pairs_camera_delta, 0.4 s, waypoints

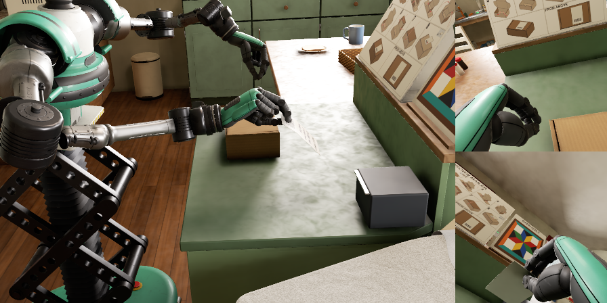R 123 -71 1103, 90 40 19, 44 -82 -37, 0, tips 15 41 123, 22 52 125, 5 51 125, -10 43 56, -22 42 51. L 85 -221 1470, 15 99 6, -96 16 -22, 0, tips 15 -43 124, 24 -52 125, 7 -52 125, -10 -41 60, -21 -40 54. Base. Camera 567, -5 -91 -42

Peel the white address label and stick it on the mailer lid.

R: position x=-34 y=-34 z=+86 rotation rx=-0.2 ry=+0.6 rz=-2.7 thumb thumb_x=+0 thumb_y=+14 thumb_z=-5 index index_x=-2 index_y=-9 index_z=-4 middle middle_x=+0 middle_y=-8 middle_z=-4 ring ring_x=+0 ring_y=+0 ring_z=+0 little little_x=+1 little_y=+0 little_z=+0 | L: position x=+0 y=+0 z=+0 grip=+1 thumb thumb_x=+0 thumb_y=-4 thumb_z=-1 index index_x=-1 index_y=+2 index_z=-1 middle middle_x=-1 middle_y=+2 middle_z=-1 ring ring_x=+0 ring_y=+0 ring_z=+0 little little_x=+0 little_y=+0 little_z=+0 | base forward=+0 left=+0 turn_left=+0.0
